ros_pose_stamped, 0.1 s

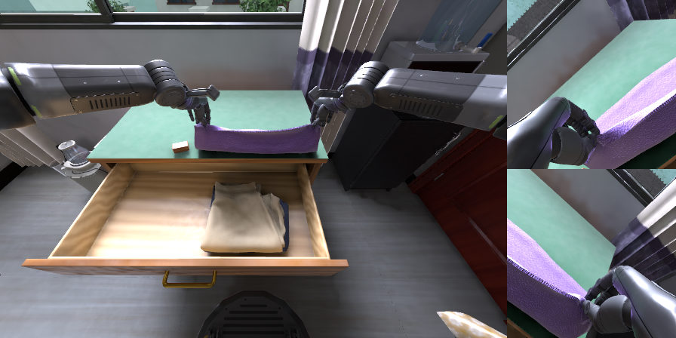R 671 -219 282, 8 1 -100, 99 10 8, 0, tips 21 51 120, 21 63 127, 4 48 122, -12 49 122, -27 52 109. L 676 169 285, 10 -1 -100, -99 10 -10, 0, tips 14 -51 120, 22 -60 126, 3 -57 125, -13 -51 121, -28 -53 109. Base. Head 0 39. Camera 171 0 633, 65 0 -76, 0 -100 0
right_pose: {position: {x: 0.6713, y: -0.2195, z: 0.2817}, orientation: {x: 0.669, y: 0.742, z: 0.031, w: 0.026}}
right_gripper: {position: 0.0000}
right_thumb: {thumb_x: 0.0210, thumb_y: 0.0510, thumb_z: 0.1200}
right_index: {index_x: 0.0213, index_y: 0.0633, index_z: 0.1271}
right_middle: {middle_x: 0.0039, middle_y: 0.0482, middle_z: 0.1221}
right_ring: {ring_x: -0.0121, ring_y: 0.0495, ring_z: 0.1219}
right_little: {little_x: -0.0270, little_y: 0.0520, little_z: 0.1093}
left_pose: {position: {x: 0.6757, y: 0.1694, z: 0.2849}, orientation: {x: -0.669, y: 0.741, z: -0.035, w: 0.032}}
left_gripper: {position: 0.0000}
left_thumb: {thumb_x: 0.0140, thumb_y: -0.0511, thumb_z: 0.1195}
left_index: {index_x: 0.0218, index_y: -0.0597, index_z: 0.1262}
left_middle: {middle_x: 0.0030, middle_y: -0.0567, middle_z: 0.1252}
left_ring: {ring_x: -0.0127, ring_y: -0.0515, ring_z: 0.1214}
left_little: {little_x: -0.0280, little_y: -0.0529, little_z: 0.1094}
base: {forward: 0.0000, left: 0.0000, turn_left: 0.000}
head: {pan: 0.000, tilt: 0.680}

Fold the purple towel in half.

right_pose: {position: {x: 0.6822, y: -0.2194, z: 0.2722}, orientation: {x: 0.670, y: 0.741, z: 0.024, w: 0.021}}
right_thumb: {thumb_x: 0.0211, thumb_y: 0.0801, thumb_z: 0.1000}
right_index: {index_x: 0.0192, index_y: 0.0312, index_z: 0.1129}
right_middle: {middle_x: 0.0049, middle_y: 0.0446, middle_z: 0.1194}
right_ring: {ring_x: -0.0121, ring_y: 0.0494, ring_z: 0.1219}
right_little: {little_x: -0.0271, little_y: 0.0520, little_z: 0.1093}
left_pose: {position: {x: 0.6896, y: 0.1705, z: 0.2764}, orientation: {x: -0.670, y: 0.741, z: -0.032, w: 0.029}}
left_thumb: {thumb_x: 0.0210, thumb_y: -0.0799, thumb_z: 0.0999}
left_index: {index_x: 0.0196, index_y: -0.0331, index_z: 0.1139}
left_middle: {middle_x: 0.0049, middle_y: -0.0443, middle_z: 0.1189}
left_ring: {ring_x: -0.0127, ring_y: -0.0520, ring_z: 0.1214}
left_little: {little_x: -0.0280, little_y: -0.0528, little_z: 0.1094}
